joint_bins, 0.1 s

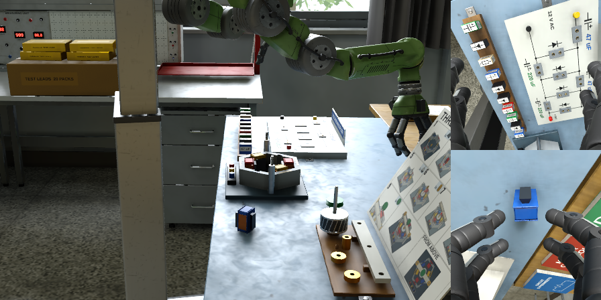R joints -15 32 10 51 127 115 147, 606 -126 94, 3 -25 -97, 99 15 -1, 42, tips 19 -29 146, 18 29 146, -18 28 147, -18 -29 146. L joints 38 -22 81 56 115 153 -132, 390 442 241, 0 0 -100, 88 -48 0, 126, tips 18 74 147, 18 -74 147, -18 -74 147, -18 74 147. Torso joints 803. Base. Camera -126 -1399 574, 16 93 -33, 99 -17 0

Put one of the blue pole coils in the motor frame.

130 129 125 127 132 120 130 84 128 128 128 128 128 128 128 128 128 128 128 128 128 128 128 128 128 128 128 255 128 128 128 128 128 128 128 128 128 128 128 128 128 128 128 128
